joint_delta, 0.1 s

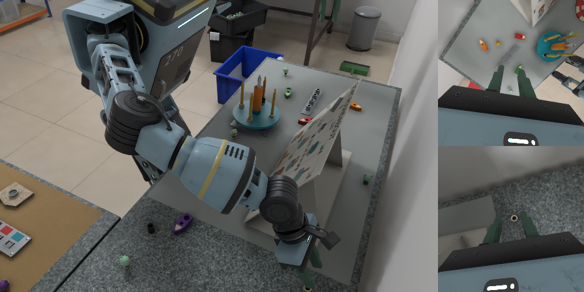R joints 112 46 -112 60 -88 43 19, 697 -436 874, 47 0 -88, -2 -100 -1, 40. L joints 139 61 -95 103 -70 90 -16, 487 299 1127, 12 -22 -97, -87 -49 0, 30. Torso joints 435. Base. Camera 687 -847 1549, -35 66 -66, 88 47 0

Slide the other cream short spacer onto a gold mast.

R496496498496492492510500 L499500500500500500499500 B500500500
